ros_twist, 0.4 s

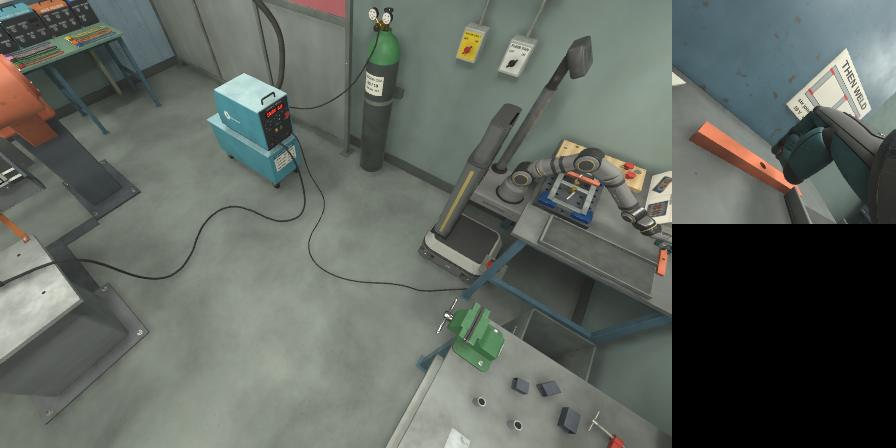R 705 -63 226, 60 -16 -78, 76 -20 62, 0, tips 18 37 67, 15 37 104, 5 36 63. Base. Camera -41 -1404 1325, -36 43 -83, 78 63 -2

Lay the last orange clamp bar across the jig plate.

twist: {linear: {x: 0.015, y: -0.009, z: 0.002}, angular: {x: 0.11, y: 0.91, z: 0.40}}
gripper: {position: 0.000}
thumb: {thumb_x: 0.000, thumb_y: 0.000, thumb_z: 0.000}
index: {index_x: 0.000, index_y: 0.000, index_z: 0.000}
middle: {middle_x: 0.000, middle_y: 0.000, middle_z: 0.000}
cmd_vel: {linear: {x: 0.000, y: 0.000}, angular: {z: 0.000}}
